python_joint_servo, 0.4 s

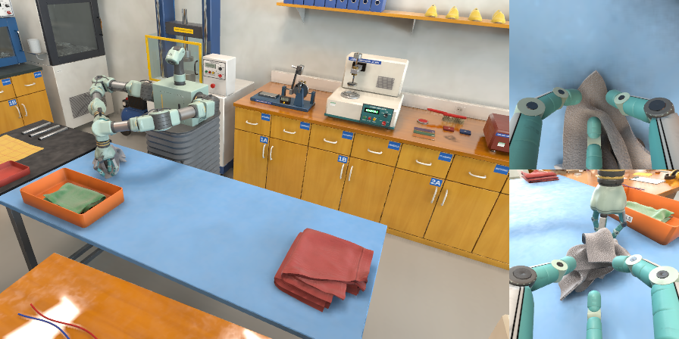R joints 108 91 -126 136 -61 14 -112, 401 -227 114, 53 77 -34, 62 -63 -47, 50, tips 0 -33 146, 29 17 147, -28 17 147. L joints 95 -3 -104 61 -107 95 9, 560 -62 16, 0 0 -100, 91 -41 0, 34, tips 0 25 147, 22 -12 146, -22 -13 146. Torso joints 247. Base. Camera 1616 1232 940, -79 -36 -50, -45 89 5
right.servo_j([1.891, 1.583, -2.196, 2.367, -1.065, 0.239, -1.948])
right.gripper.move(0.050)
right.move_thumb(0.000, -0.033, 0.146)
right.move_index(0.029, 0.017, 0.147)
right.move_middle(-0.028, 0.017, 0.147)
left.servo_j([1.659, -0.047, -1.816, 1.067, -1.875, 1.666, 0.156])
left.gripper.move(0.034)
left.move_thumb(0.000, 0.025, 0.147)
left.move_index(0.022, -0.012, 0.146)
left.move_middle(-0.022, -0.013, 0.146)
torso.move(0.247)
base.move(0.000, 0.000, 0.000)

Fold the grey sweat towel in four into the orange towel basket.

right.servo_j([1.891, 1.583, -2.196, 2.366, -1.064, 0.240, -1.948])
right.move_thumb(0.000, -0.032, 0.146)
right.move_index(0.028, 0.016, 0.147)
right.move_middle(-0.029, 0.017, 0.147)
left.servo_j([1.656, -0.049, -1.816, 1.079, -1.879, 1.662, 0.172])
left.gripper.move(0.024)
left.move_thumb(0.000, 0.017, 0.147)
left.move_index(0.018, -0.010, 0.147)
left.move_middle(-0.017, -0.010, 0.147)
